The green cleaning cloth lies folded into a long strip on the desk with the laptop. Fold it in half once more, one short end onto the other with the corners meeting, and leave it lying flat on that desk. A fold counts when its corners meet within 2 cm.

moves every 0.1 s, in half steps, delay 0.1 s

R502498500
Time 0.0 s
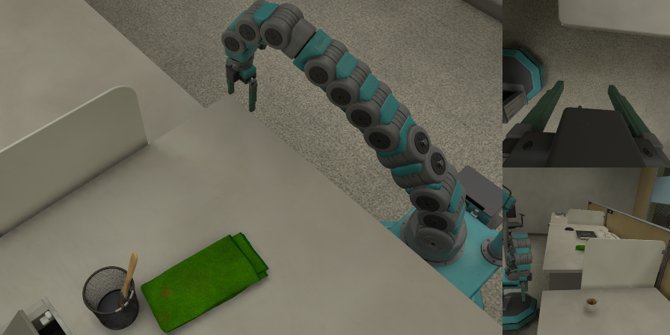C554 R496785518500600500434500575080e547720488

R502482498502502504500
R506460497503504510500
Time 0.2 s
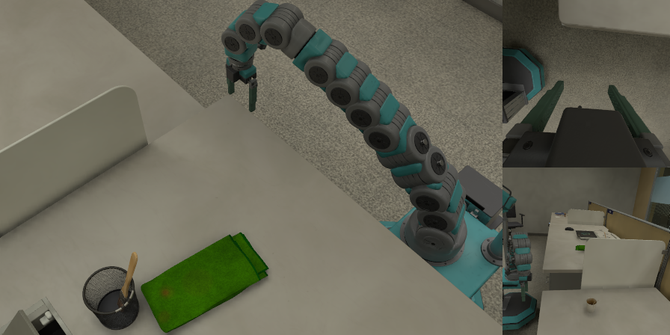C554 R496785518500600500434500575080e547720488

R509432493504506517500
R512408485504510519500
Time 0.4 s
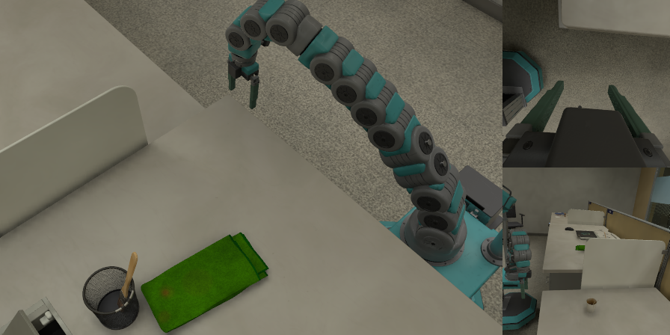C554 R497780518495600501436496576080e550716487

R511396473504514521500
R510396463502514522500
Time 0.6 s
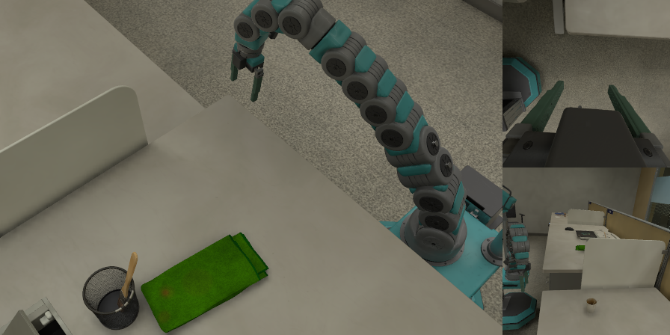C554 R498766515486599504441488580080e559707482

R505402450500514522500
R502408438498514522500
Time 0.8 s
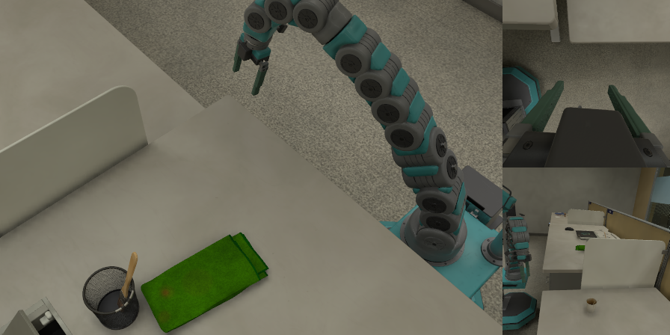C554 R499757512479598505445484582080e563704480

R498420425496514522500
R497428415496514522500
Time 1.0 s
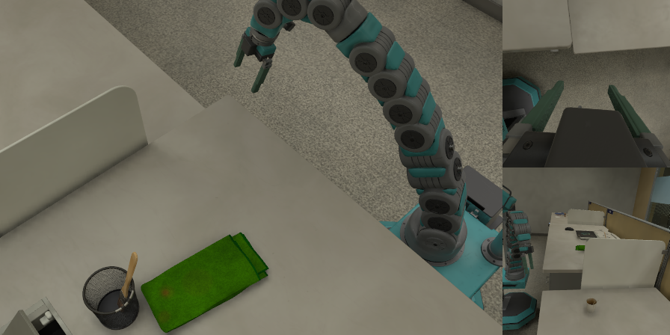C554 R499746502469595505453480586080e572696472

R493438407494514521500
R492444401492512519500
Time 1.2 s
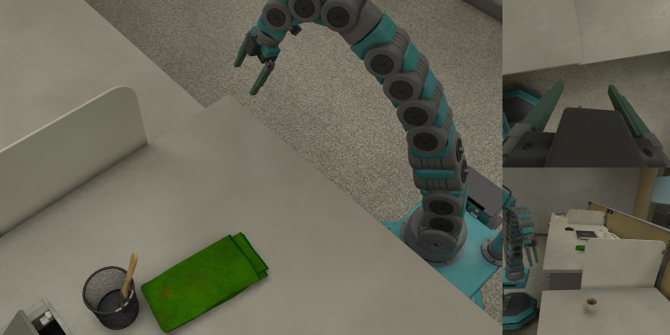C554 R498741494464593505458479588080e575694469

R488456398492512517500
R489462394490512517500
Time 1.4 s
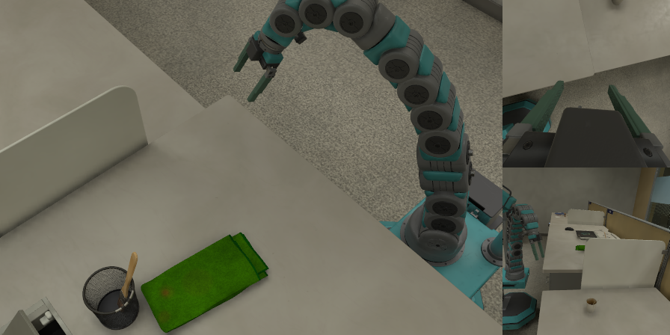C554 R497735483458591504463479591080e580690462

R487472392488512515500
R487476392488512515500
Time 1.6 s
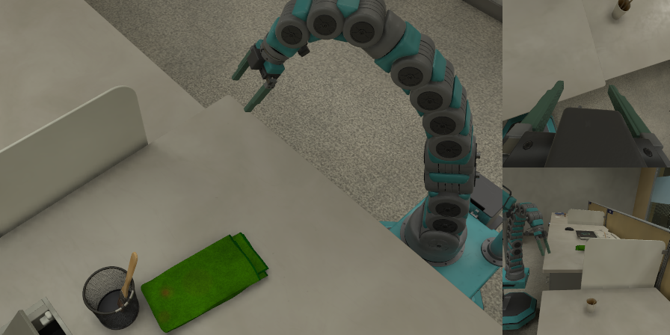C554 R496732472453588503469480593080e584688455

R485480390489510513500
R485488390489510511500
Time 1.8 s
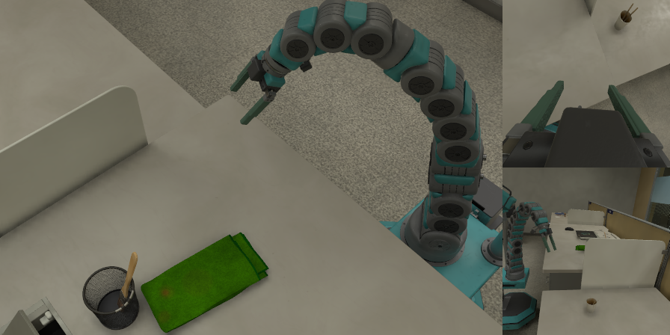C554 R495729460448585502475482595080e587686449

R483492392489510511500
R483492390489510511500e507504430
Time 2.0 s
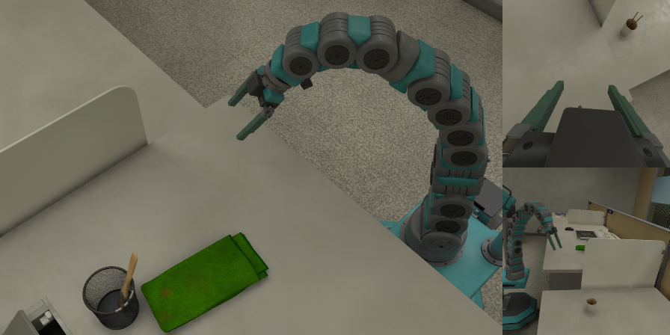C554 R492728444444583501480486597080e590686438

R485498390487510507500e501508430
R483502392487512507500e497510435
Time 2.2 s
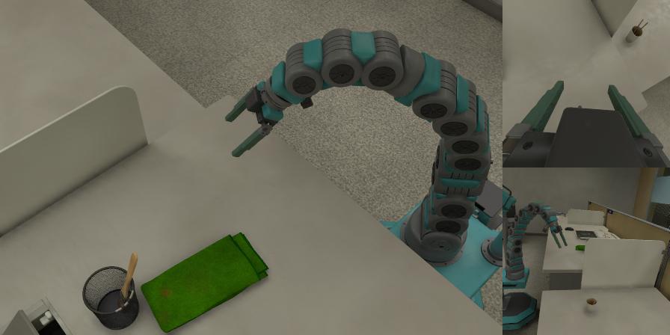C554 R491728432442581500485490598080e590687430

R483504392489512507500
R483508392489510505500
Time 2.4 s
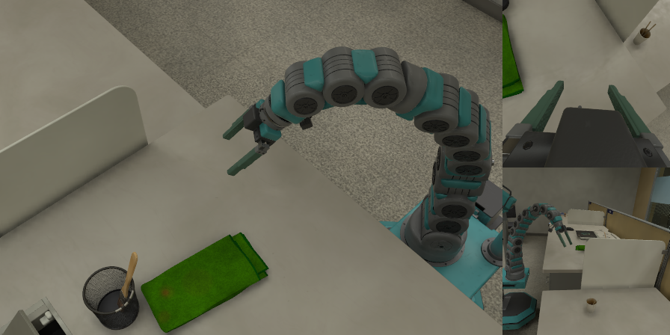C554 R489728420440580500490493599080e590688423

R483510394490510503500
R482510396492512503500
